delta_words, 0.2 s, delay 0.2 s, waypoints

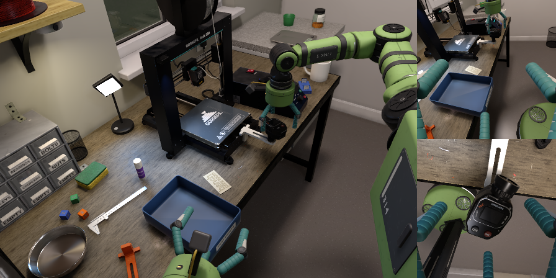R 178 607 757, 0 100 -1, -6 1 100, 102. L -24 466 289, 30 24 92, 93 -30 -22, 102. Camera 1511, -5 65 75, 100 7 0

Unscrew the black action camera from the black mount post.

R down 1 cw 67 L right 0
